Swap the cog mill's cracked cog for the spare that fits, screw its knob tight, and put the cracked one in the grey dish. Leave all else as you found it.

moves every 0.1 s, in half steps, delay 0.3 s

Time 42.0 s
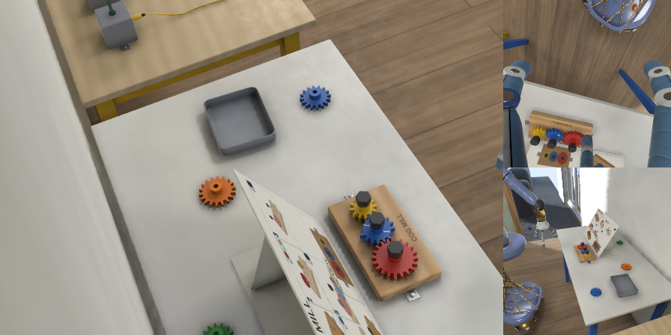C551 R593780482501600500515500401142t500418647i571541647m429541647e655665487

hold
B502498500
B507494500
B513488500
B519482500
B525477500
B531472501
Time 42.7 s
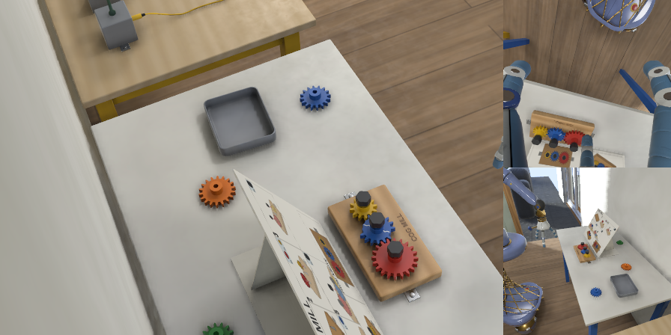C551 R591780483501600500515500401142t500418647i571541647m429541647e654665488

B536467501
B540464500
B543461500
B545459501
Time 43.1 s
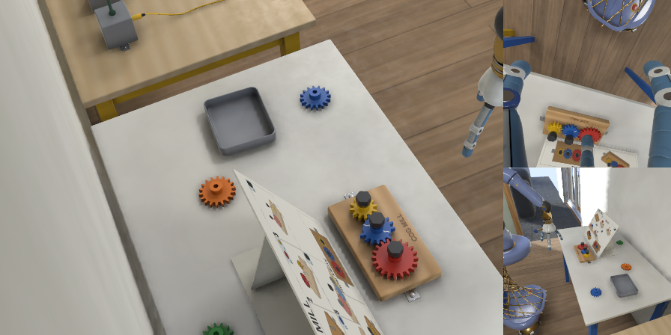C551 R578780492501600500515500401142t500418647i571541647m429541647e642665496

B546458501
B546458501
B545459500
B543461500
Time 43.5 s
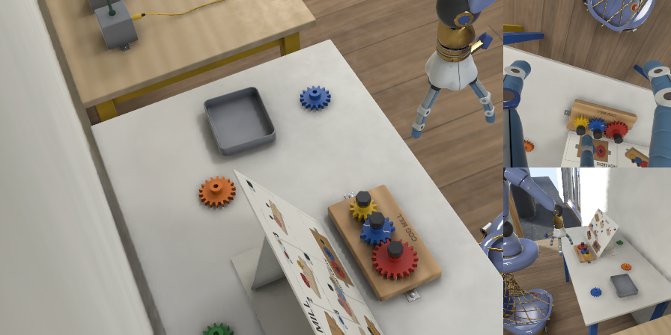C551 R556780506501600500516500401142t500418647i571541647m429541647e621665509

B541463501
B536467501
B531471500
B526476500
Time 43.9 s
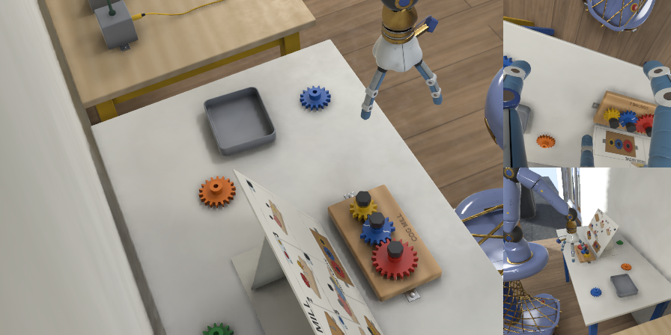C551 R534780521501600500516500401142t500418647i571541647m429541647e599665524

B520482500
B514488500
B507493500
hold
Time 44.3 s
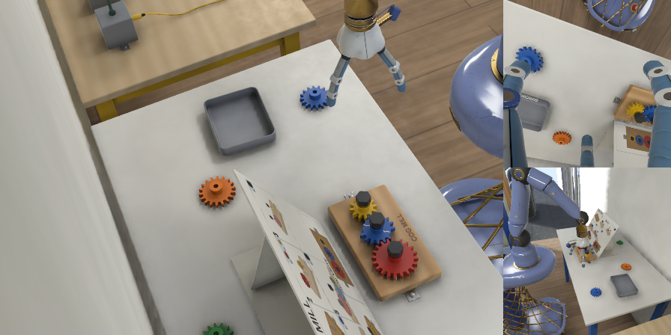C551 R519780530501600500516499401142t500418647i571541647m429541647e583665534

hold
hold
hold
hold
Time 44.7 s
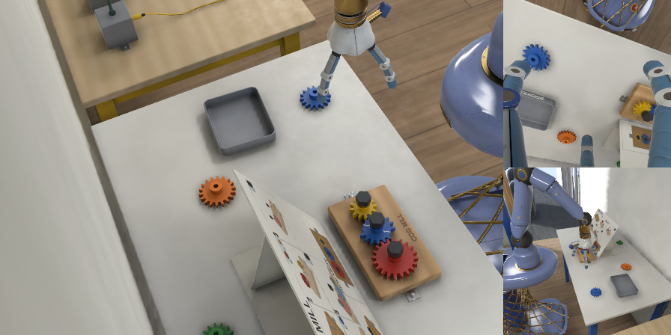C551 R517780532501600500516500401142t500418647i571541647m429541647e578665537

hold
R499500497
R498502484500508500500t500506500i495497500m505497500
R496504469501518503500t500512500i490494500m510494500
R494506458501532503500t500511500i490494500m510494500
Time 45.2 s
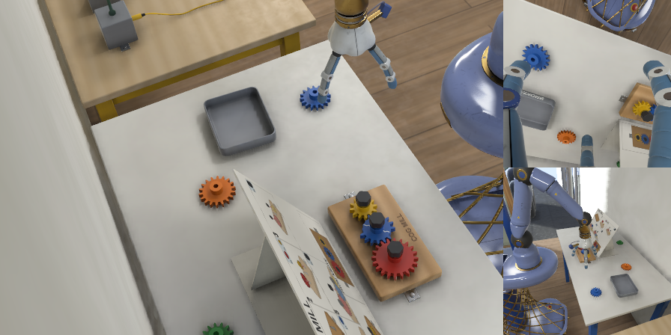C551 R517780532501600500516500401142t500418647i571541647m429541647e578665537

R496506455500548500500t500509499i491495499m509495499
R494506453498568499500t500506500i491495500m509495500
R497506453497580501500t500505500i490495500m510495500
R497506453497586501500t500506500i490494500m510494500
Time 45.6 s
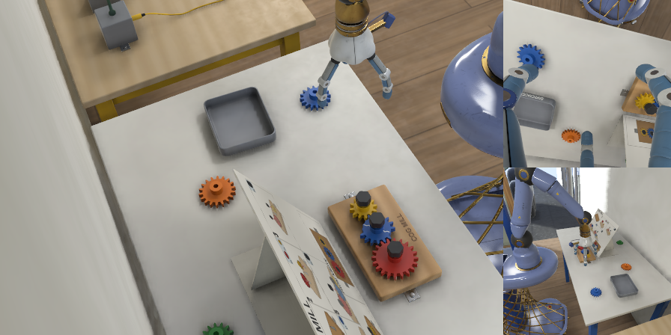C551 R516781526500600500502500400126t500429647i562535647m438535647e577665535

R497506453498590499500t500507500i490494500m510494500
R497506453498592499500t500508500i490494500m510494500
R500504452499590502500t500508500i490494500m510494500
R500504452499590502500t500508500i490494500m510494500
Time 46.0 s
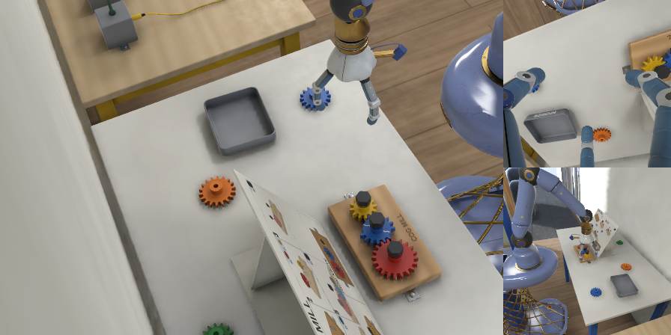C551 R515782516500600500447500415104t500436647i550529647m450529647e575666531

R500504452498592499500t500508500i490494500m510494500
R503504452498592499500t500509500i489494500m511494500
R504504453499590502500t500510500i489494500m511494500
R504502453499590502500t500512500i495497500m505497500
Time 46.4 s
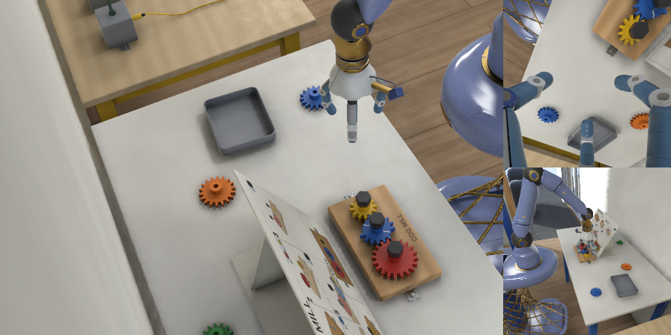C551 R515783506500600500405500468079t500446647i539522647m461522647e573668525

R504502453497590501500t500512500i495497500m505497500
R506502454497592501500t500512500
R509500453500592500500t500504499i493496498m507496498
R510500452500590500500t500514495i480489491m520489491
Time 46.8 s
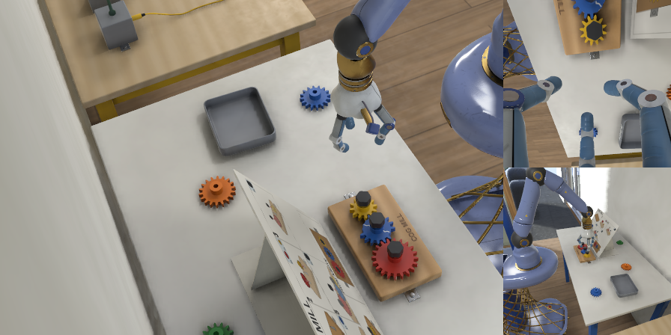C551 R515784495500600500407500536054t500458647i527516647m473516647e573669519

R512502453500590500500t500503500i501500500m499500500
R511502454497590501500t500508498i494496497m506496497e516510460
R511504454497590501500t500497502i510506504m490506504e517512459
R511506454500592500500e515514462
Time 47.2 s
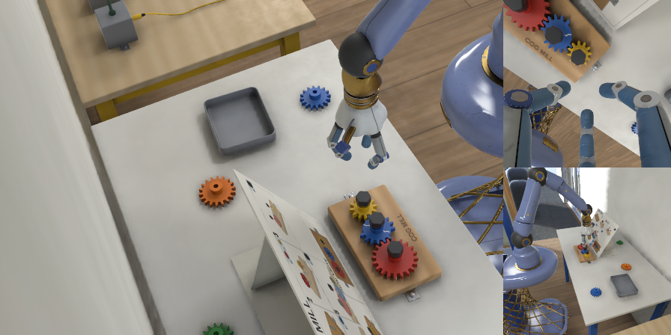C551 R517785485500600500452500587033t500470645i519511645m481511645e574671511

R512510455500590500500t500496502e513516461
R511514457500588500500
R510520459500586500500
R508530465499574502500m499500500
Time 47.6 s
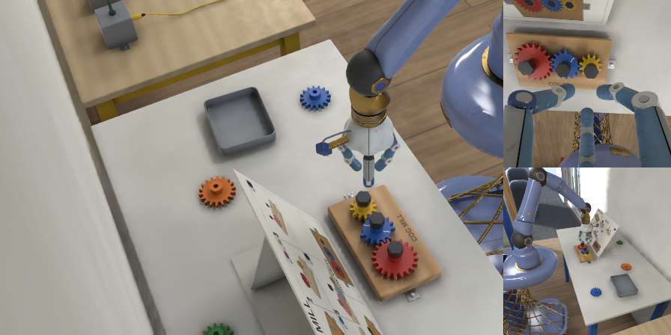C551 R519786474500600500519500598034t500473646i521512645m479512645e578674503

R507536474499558502500i501500500e509526456
R505538484498538499500e508528458
R503536492498522499500e507526464
R501522498500512500500
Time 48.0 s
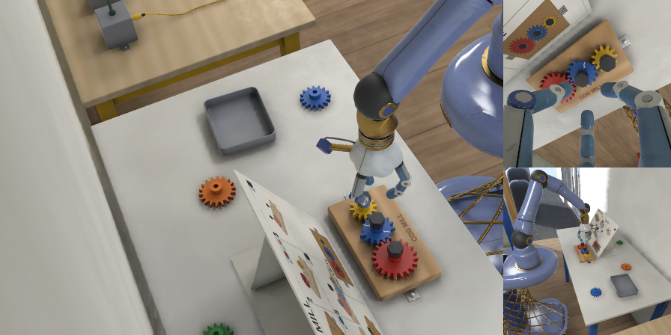C551 R521790466500600500573500568040t500471647i524514646m476514646e580678493

hold
hold
hold
hold
